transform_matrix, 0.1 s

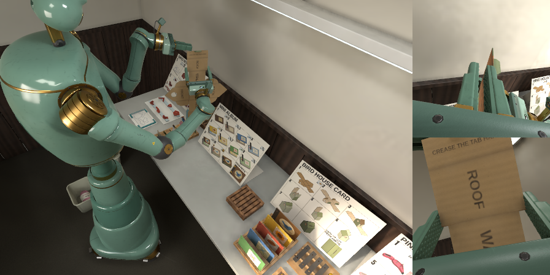R 538 51 1350, 22 87 44, 97 -25 0, 97. L 505 78 1457, 95 -25 -20, -25 -97 -2, 8. Base. Camera 59 -878 1981, 36 59 -72, 89 -46 6
right matrix: -0.114 0.968 0.224 0.538 -0.424 -0.251 0.870 0.051 0.899 0.004 0.439 1.350; gripper: 0.097
left matrix: 0.194 -0.255 0.947 0.505 -0.067 -0.967 -0.247 0.078 0.979 -0.015 -0.205 1.457; gripper: 0.008
base: 0.000 0.000 0.000

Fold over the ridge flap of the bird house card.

right matrix: -0.115 0.968 0.224 0.538 -0.424 -0.252 0.870 0.051 0.898 0.005 0.439 1.350; gripper: 0.087
left matrix: 0.194 -0.256 0.947 0.502 -0.067 -0.967 -0.247 0.064 0.979 -0.016 -0.205 1.449; gripper: 0.009
